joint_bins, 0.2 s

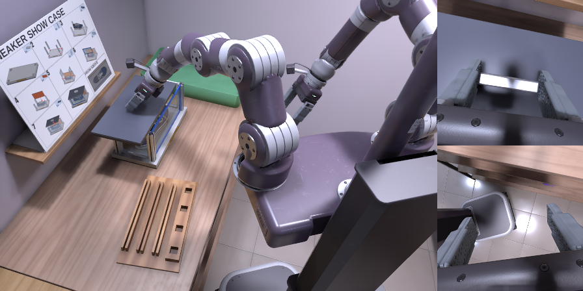R joints -12 7 44 106 58 30 56, 352 -31 279, -2 43 -90, 99 -12 -7, 94. L joints 18 29 71 29 132 -33 80, 560 447 237, 28 51 -81, 88 -48 0, 75. Torso joints 867. Base. Camera -407 461 993, 66 -23 -71, -26 -96 7

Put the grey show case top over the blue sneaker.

128 128 128 128 128 128 128 255 114 163 96 114 137 112 127 175 128 128 128 128
